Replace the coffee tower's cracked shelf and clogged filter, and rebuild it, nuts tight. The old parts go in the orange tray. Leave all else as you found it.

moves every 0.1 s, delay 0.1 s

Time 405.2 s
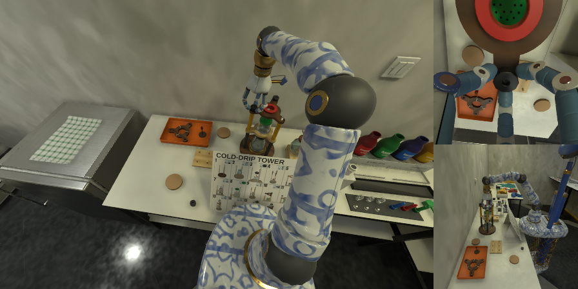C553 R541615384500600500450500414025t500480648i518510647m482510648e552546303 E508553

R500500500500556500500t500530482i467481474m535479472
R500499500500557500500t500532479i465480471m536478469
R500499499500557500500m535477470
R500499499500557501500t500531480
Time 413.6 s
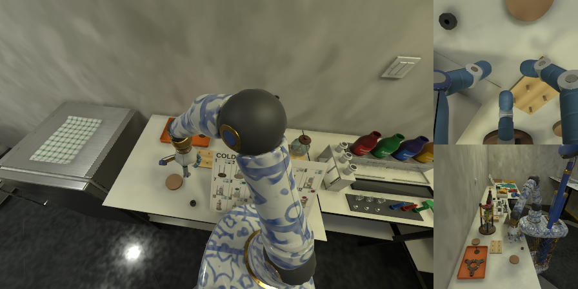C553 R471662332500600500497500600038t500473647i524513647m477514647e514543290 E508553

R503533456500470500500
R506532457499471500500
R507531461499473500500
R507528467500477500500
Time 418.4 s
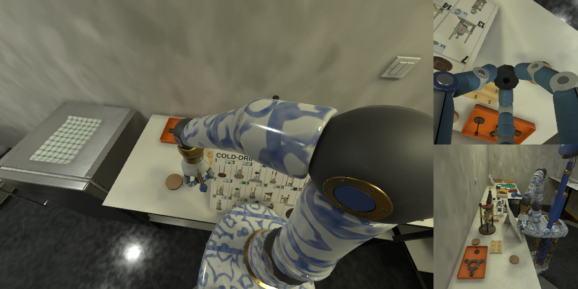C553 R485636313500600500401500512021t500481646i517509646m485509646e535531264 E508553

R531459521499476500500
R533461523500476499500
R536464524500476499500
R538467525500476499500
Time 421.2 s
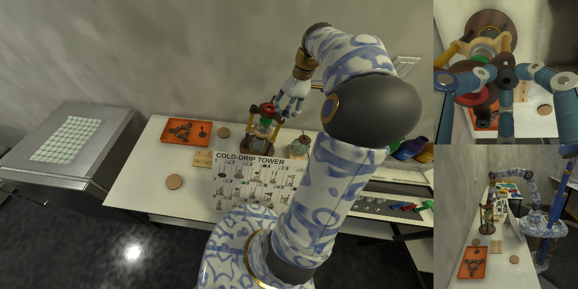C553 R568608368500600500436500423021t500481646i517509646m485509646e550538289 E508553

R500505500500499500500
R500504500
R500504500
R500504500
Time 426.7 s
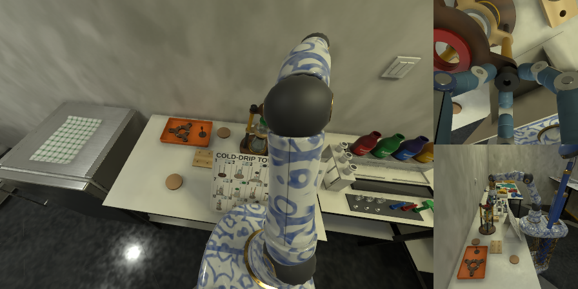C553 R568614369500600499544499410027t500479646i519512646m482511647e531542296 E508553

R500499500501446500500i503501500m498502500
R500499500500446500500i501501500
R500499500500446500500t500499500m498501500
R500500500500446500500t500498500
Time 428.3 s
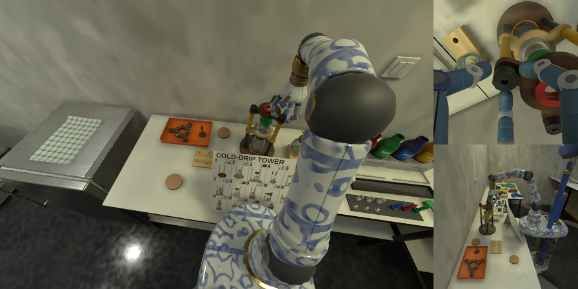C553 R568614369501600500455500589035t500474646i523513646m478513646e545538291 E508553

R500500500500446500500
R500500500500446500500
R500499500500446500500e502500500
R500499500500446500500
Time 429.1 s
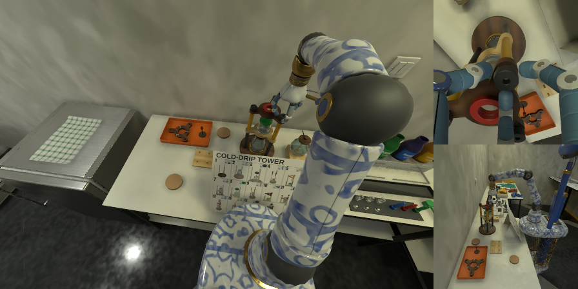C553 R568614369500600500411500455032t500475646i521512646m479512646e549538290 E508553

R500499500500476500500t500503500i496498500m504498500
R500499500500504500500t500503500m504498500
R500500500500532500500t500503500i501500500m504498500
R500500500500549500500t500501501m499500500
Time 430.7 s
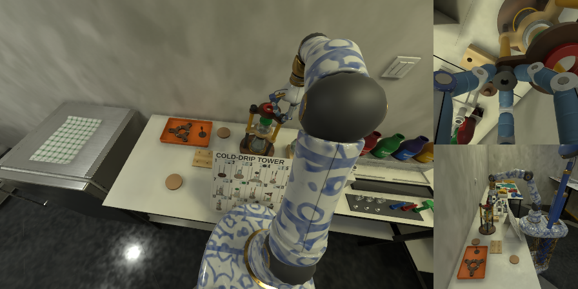C553 R568614369501600500510500599021t500480646i516509645m485509646e543539291 E508553

R499500500499557500500
R498500500500557500500
R498500500500556500500t500516492i482489490m518487488
R498500500500556500500
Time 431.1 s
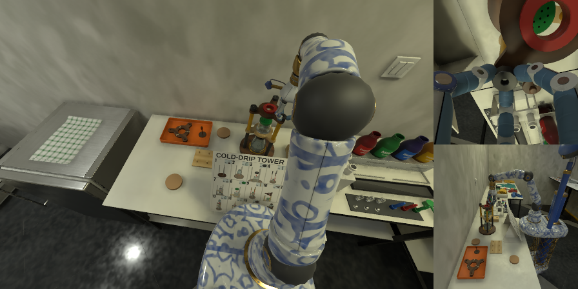C553 R568614369500600500586500551021t500480646i516510645m485509646e541539293 E508553

R498500501500556500500e489503504
R498500501500557500500
R498500501500557500500
R499500501500557500500i483487490m519486488
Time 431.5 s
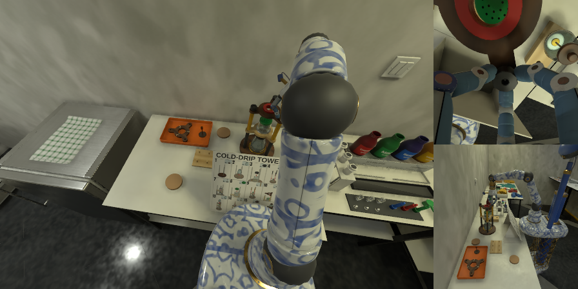C553 R568614368500600500596500472021t500480645i515510646m485509646e537540294 E508553

R499501502500556500500
R499501502499556500500
R499501502499557500500
R499501502500557500500
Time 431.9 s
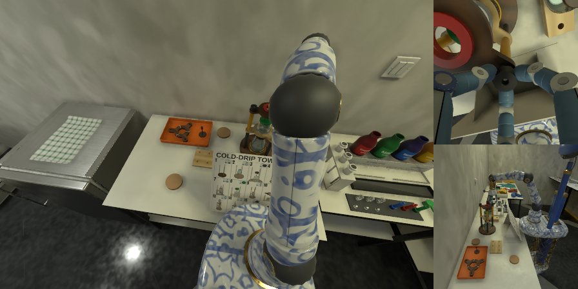C553 R568614368500600499545499411021t500480645i516510646m485509646e533541296 E508553

R499501502500556500500e485506507
R500501502500545500500
R500501502500524500500
R500501502500508500500
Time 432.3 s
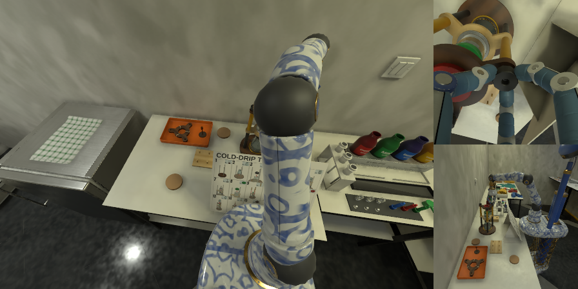C553 R568614368500600500476500403021t500481645i516510646m485510646e528544298 E508553

hold
hold
R500500501500500500500
hold
Rm517485488
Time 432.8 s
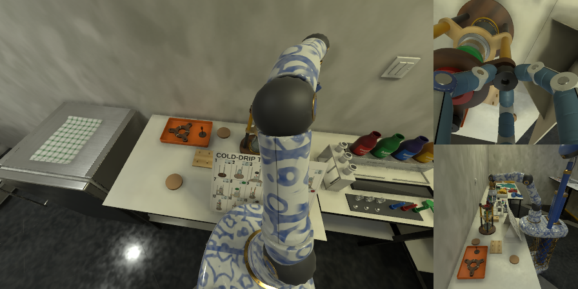C553 R568614368500600499472499404021t500480645i516509646m485510646e527544298 E508553

hold
R500500500500500500500
hold
hold
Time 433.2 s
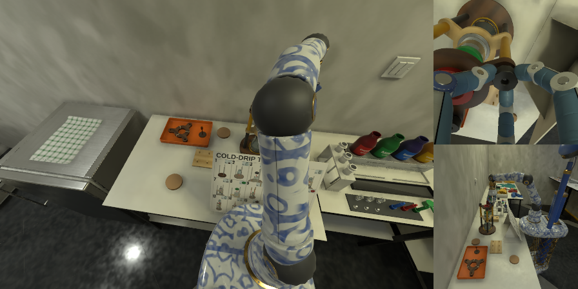C553 R568614368500600499472499404021t500480646i516509646m485509646e527544298 E508553

hold
Rt500512495i486491493m513489492
R500500501500498500500t500504498i495497498m505496498
R501501502500493500500t500499500i501500500m499500500
R501501502501475500500t500499500i501500500m499501500
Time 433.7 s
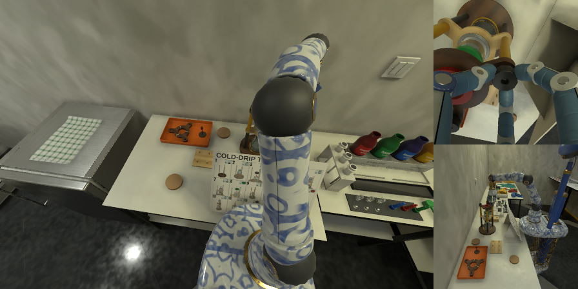C553 R568614368500600499473499404022t500480646i516510646m485509646e527544298 E508553

R500501501501456500500t500498500i502500500m499501500
R500501501500446500500t500497500i502499500m499501500
R500500501500443500500t500497500i503499499m498501499
R500499500501443500500m498501499
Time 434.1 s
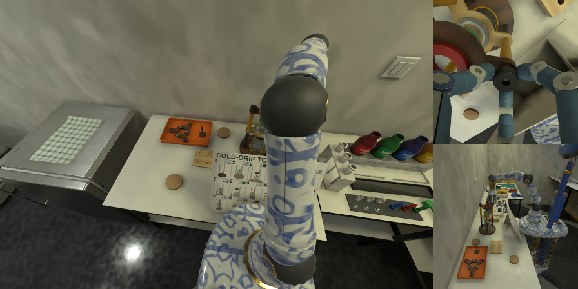C553 R568614369500600499526499403027t500477646i519512647m483511646e531542297 E508553

R501499499501444501500t500501500
R501500500500444501500t500501500
R500500501500444500500t500500501i501501500m498501500
R500499500501444500500t500498501i501501501m498501501
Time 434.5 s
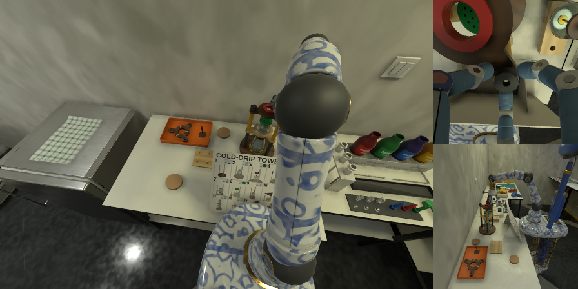C553 R568614369500600500583500444030t500476646i521511646m481511646e536541295 E508553

R500499499501444500500m498502501
R500500500500444500500t500499500
R500500500500444500500t500499500
R500500500500444500500i500501500
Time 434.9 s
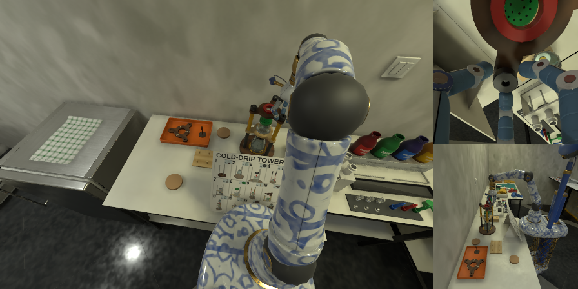C553 R568614369500600500594500533034t500475647i522512646m478513646e539539293 E508553

R500499499500444500500
R500499500500445500500
R500500500500444500500i501500500
R501500500500444500500
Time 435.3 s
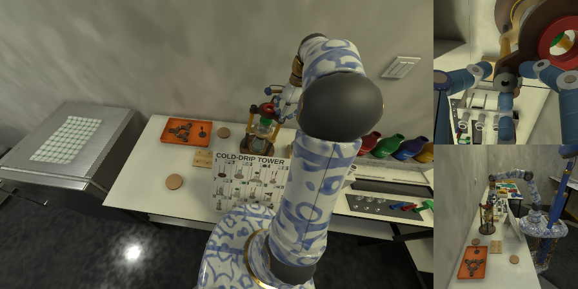C553 R568614369500600500541500591035t500474647i522513647m478513647e543539292 E508553

R500500500500444500500
R500499500500444500500
R500500500500444500500
R500500500500445500500
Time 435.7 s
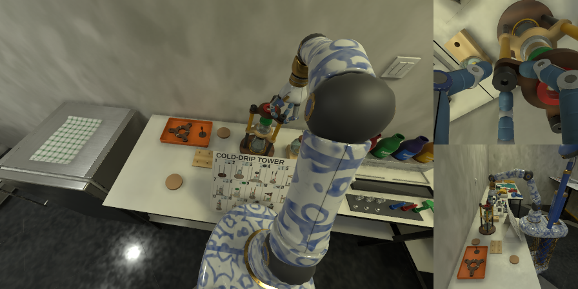C553 R568614369500600500471500596036t500474647i523513647m478513647e546538291 E508553

R500500500500444500500
R500499500500444500500
R500499500500444500500e502500500
R500499500500444500500
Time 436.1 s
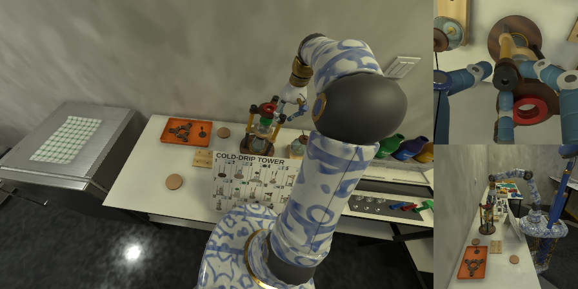C553 R568614369500600500406500535036t500474647i523513647m478513647e548538290 E508553

R500500500500444500500t500503500i498499500m502498500
R501500500500444500500t500505500i496498500m504497500
R500500499500447500500t500505500i496498500
R500500500500467500500t500505500i496498500m504497500
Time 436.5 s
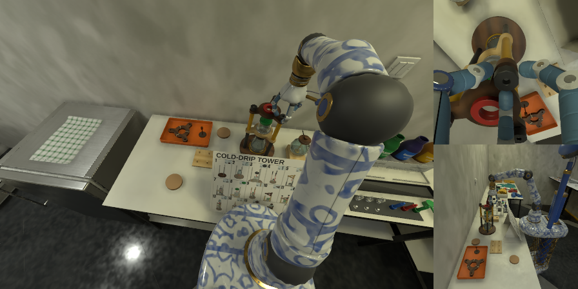C553 R568614369500600500410500456032t500477647i521512647m479512647e550538290 E508553

R500500500500491500500t500505500i496498500m504498500
R500500500500521500500t500501500i500499500m504498500
R500500500500544500500t500503498i495497498m505497498
R500500500500555500500t500510495i487493493m512492493
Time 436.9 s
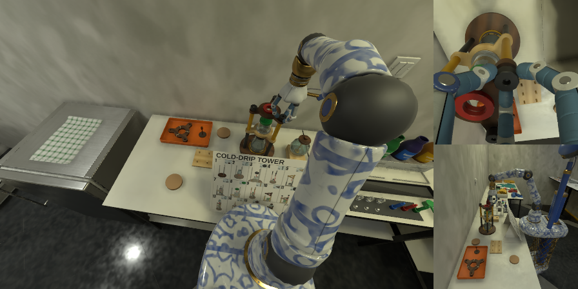C553 R568614369500600500419500441025t500480647i519511647m483511647e550538290 E508553

R500500500500556500500t500517492i479489488m518488488
R500500500500556500500t500518491i478489487m520487487
R500499500500556500500i479489488m518487488
R500499500500557500500
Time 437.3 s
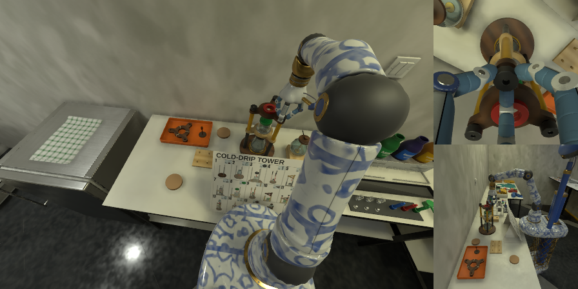C553 R568615369500600500401500517022t500481646i517510646m485510646e548538290 E508553

R499499500500557500500m518486488
R499499500500557500500
R499499500500557500500
R499499500500557500500e491501503
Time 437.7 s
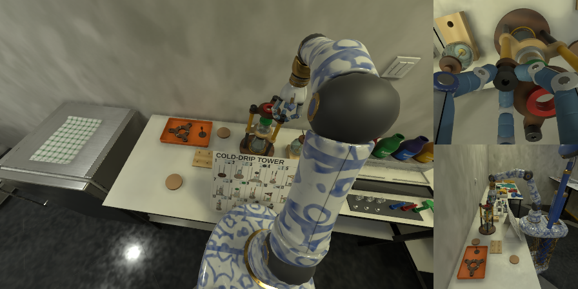C553 R568615369500600500437500578021t500481646i516510646m485509646e546538291 E508553

R499499500500557500500
R499499500500556500500i481488489
R499500500500556500500
R499500500500556500500
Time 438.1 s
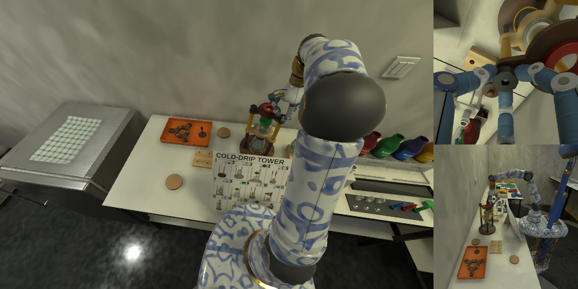C553 R568615369501600500525500597021t500481646i516510646m484509646e543539292 E508553

R499499500500556500500
R499500500500556500500
R499500501500557500500
R499500501500556500500e490503504
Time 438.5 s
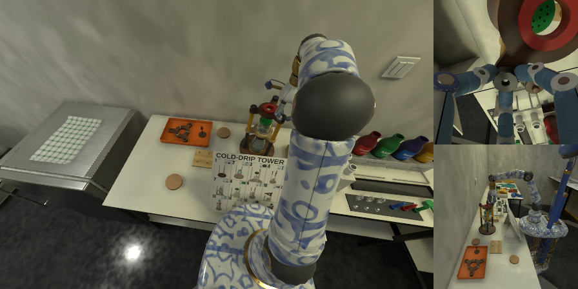C553 R568615368500600499588500548021t500481646i516510646m484509646e540539293 E508553

R499500501500557500500
R499500501500557500500i483487489m519486487
R499500501500557500500
R500500501500556500500
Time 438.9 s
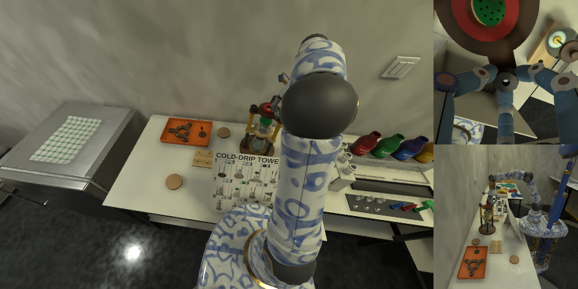C553 R568614368500600500595500468021t500482646i516511646m484509646e536540294 E508553

R500500501500556500500
R500500501499556500500e487505506
R500500501499557500500
R500500501499557499500
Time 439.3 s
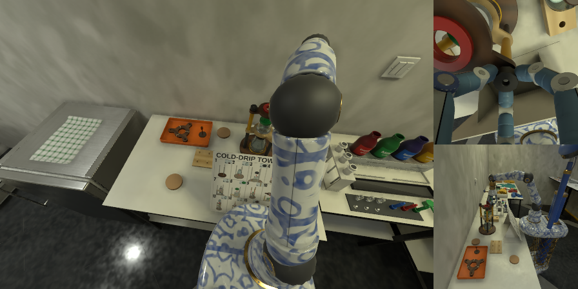C553 R568614368500600500541500409021t500481646i516510646m484509646e532542296 E508553

R500500501500553499500m518485488
R500500501500534500500
hold
hold
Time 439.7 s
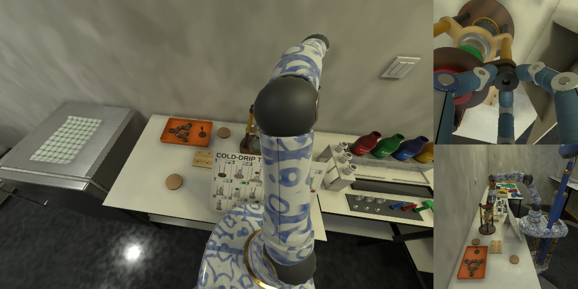C553 R568614369500600500473500404021t500482646i517510646m484510646e528544298 E508553

hold
Rt500509496i491493495m509492495
R500500501500498500500t500501500i499500500m501500500
R500500501500486500500t500499500i501500500m499500500
R500500500500464500500t500498500i501500500m499500500
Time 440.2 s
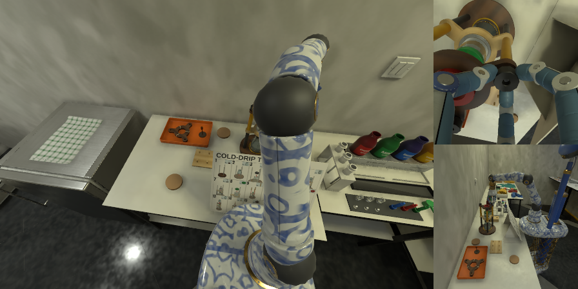C553 R568614369500600500472500404023t500481646i517511646m484510646e528544298 E508553

R500501500500449500500t500498500i501500500m498500500
R501500500500444500500t500497500i502500500m498501500
R500500500500444500500t500496499i503500499m497502499
R500499500501444500500
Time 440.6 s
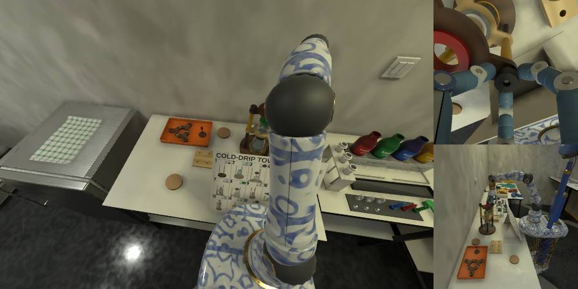C553 R568615369500600499544499410029t500478646i519512646m481511647e532542296 E508553

R500499500501444500500t500499500i501500500
R500500500500444500500t500499501i501500501m498501501
R500500500500444500500
R500500500500444501500i501500500
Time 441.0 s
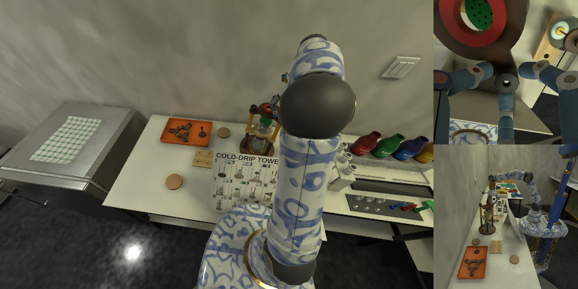C553 R568615369501600499592499461033t500475646i521513646m479512646e536540294 E508553

R501499499500444501500t500499500
R501499499500444500500
R500500500501444500500
R500500500500443500500
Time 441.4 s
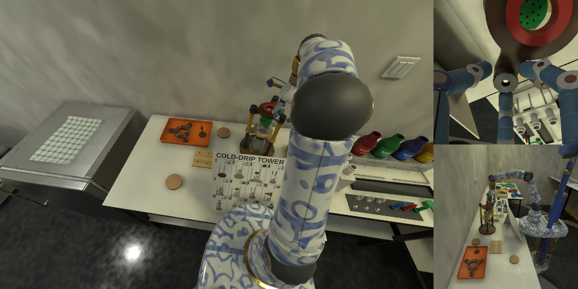C553 R568615368501600499587500550035t500474647i522513646m478513647e540539293 E508553

R500499500500444500500
R500499500500444500500
R500500500500444501500
R500500500500444501500
